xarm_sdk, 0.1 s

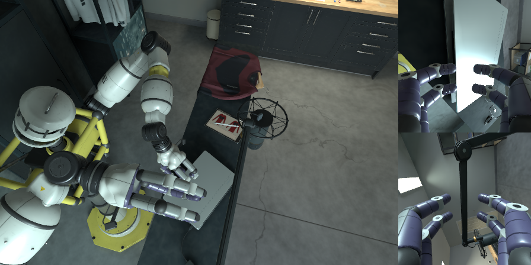R 763 -196 620, 99 2 -17, -17 19 -97, 75, tips 29 -50 234, 29 50 235, -29 50 235, -29 -50 235. L 636 83 67, 44 -19 -88, 80 -35 48, 41, tips 29 33 211, 29 -33 211, -29 -33 211, -29 33 210. Camera 823 -372 1247, -13 54 -83, 97 25 1
right.set_servo_cartesian([763.1, -196.1, 620.2, -99.9, 10.7, -90.9])
right.set_gripper_position(314)
right.move_thumb(29.5, -50.3, 234.3)
right.move_index(29.5, 49.9, 234.8)
right.move_middle(-29.5, 49.9, 234.8)
right.move_ring(-29.5, -49.9, 234.8)
left.set_servo_cartesian([636.5, 83.3, 67.2, 151.5, 0.0, 66.3])
left.set_gripper_position(172)
left.move_thumb(29.5, 33.0, 210.6)
left.move_index(29.5, -33.4, 211.1)
left.move_middle(-29.5, -33.4, 211.1)
left.move_ring(-29.5, 32.7, 210.2)

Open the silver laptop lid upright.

right.set_servo_cartesian([762.9, -196.3, 620.3, -100.0, 10.7, -91.0])
right.set_gripper_position(315)
right.move_thumb(29.5, -50.8, 234.7)
right.move_index(29.5, 50.3, 234.8)
right.move_middle(-29.5, 50.3, 234.9)
right.move_ring(-29.5, -50.3, 234.9)
left.set_servo_cartesian([645.4, 79.2, 105.9, 147.2, 0.0, 66.3])
left.set_gripper_position(157)
left.move_index(29.5, -29.8, 208.5)
left.move_middle(-29.5, -29.7, 208.2)
left.move_ring(-29.5, 32.8, 210.1)
